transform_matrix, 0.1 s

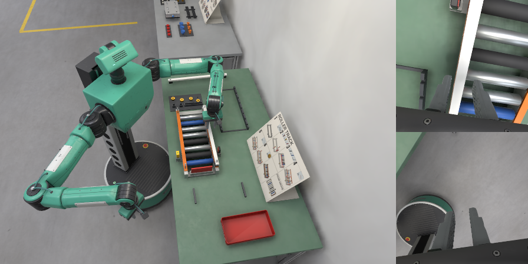R 489 -479 192, 0 0 -100, -2 -100 0, 22. L 536 177 148, -1 0 -100, -78 -62 0, 32. Base. Camera 907 -718 1350, -28 54 -80, 87 49 3
right matrix: 1.000 -0.022 -0.001 0.489 -0.022 -1.000 0.003 -0.479 -0.001 -0.003 -1.000 0.192; gripper: 0.022
left matrix: 0.621 -0.783 -0.007 0.536 -0.783 -0.621 0.004 0.177 -0.007 0.003 -1.000 0.148; gripper: 0.032
base: 0.000 0.000 0.000

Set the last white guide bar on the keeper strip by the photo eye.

right matrix: 1.000 -0.022 -0.001 0.489 -0.022 -1.000 0.001 -0.477 -0.001 -0.001 -1.000 0.193
left matrix: 0.621 -0.783 -0.007 0.536 -0.783 -0.621 0.005 0.178 -0.008 0.003 -1.000 0.147
base: 0.001 -0.009 0.021
